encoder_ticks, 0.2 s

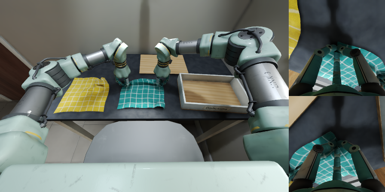R joints 97 19 -114 82 -105 84 12, 557 -110 778, 0 -4 -100, -92 -39 2, 3, tips 0 -9 148, 8 5 149, -9 6 149. L joints 78 24 -82 83 -140 115 -1, 553 124 778, 0 3 -100, 94 -35 -2, 3, tips 0 8 148, 7 -4 148, -11 -7 148. Torso joints 254. Base. Camera 99 -1 1280, 58 -1 -81, -1 -100 0
3151,2266,747,2977,849,3008,2184,3,0,-9,148,8,5,149,-9,6,149,2936,2319,1120,2996,450,3358,2042,3,0,8,148,7,-4,148,-11,-7,148,254,0,0,2048

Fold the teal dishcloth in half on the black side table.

3149,2265,746,2973,848,3007,2183,0,0,-3,145,-1,0,144,-1,0,144,2935,2317,1119,2994,450,3357,2043,0,0,3,145,-1,1,145,-5,-3,145,254,0,0,2048
